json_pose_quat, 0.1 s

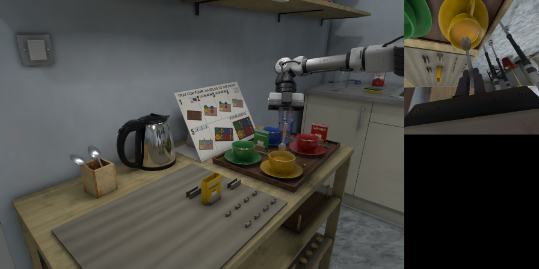R 707 -111 184, -44 37 -82, -64 -77 0, 10. Base. Camera 114 521 461, 83 -45 -34, -48 -88 -1
{"arm": {"position": [0.707, -0.111, 0.184], "rotation": [0.103, -0.896, 0.326, 0.284], "gripper": 0.010}, "base": [0.000, 0.000, 0.000]}

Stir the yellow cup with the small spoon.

{"arm": {"gripper": 0.000}}
